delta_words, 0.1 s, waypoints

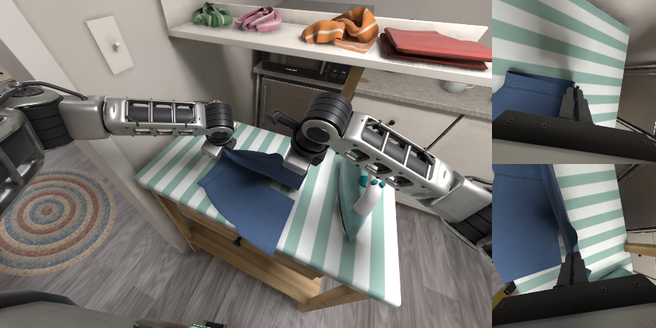R 117 360 317, -2 93 38, 47 -32 82, 3. L -83 410 426, -12 86 49, 48 -38 79, 5. Base. Head 9 49. Camera 1353, 0 75 66, 100 0 0

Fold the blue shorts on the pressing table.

R left 20 down 15 near 35 tipaway 5 tipright 3 close 2 L left 9 down 7 near 16 tipaway 6 ccw 1 tipright 4 open 2 B500500500 E500499
